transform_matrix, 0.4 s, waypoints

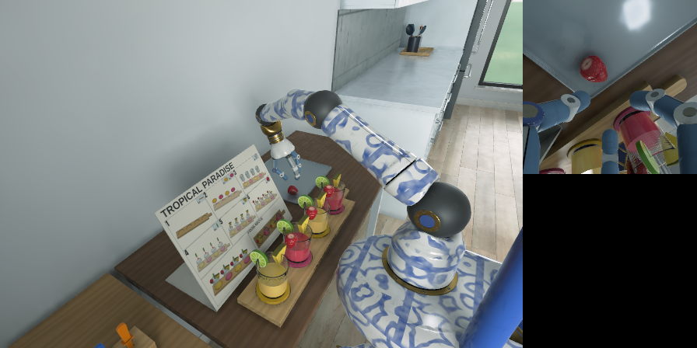R 534 -258 102, -38 -11 -92, -83 -40 39, 46, tips 0 -31 147, 27 16 146, -26 16 147. Base. Camera 82 591 691, 49 -70 -52, -83 -56 -4
matrix: 0.410 -0.829 -0.380 0.534 -0.910 -0.398 -0.114 -0.258 -0.056 0.393 -0.918 0.102; gripper: 0.046; thumb: 0.000 -0.031 0.147; index: 0.027 0.016 0.146; middle: -0.026 0.016 0.147
base: 0.000 0.000 0.000

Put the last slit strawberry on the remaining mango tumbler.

matrix: 0.097 -0.924 -0.369 0.548 -0.995 -0.089 -0.037 -0.263 0.001 0.371 -0.929 0.047; index: 0.026 0.015 0.146
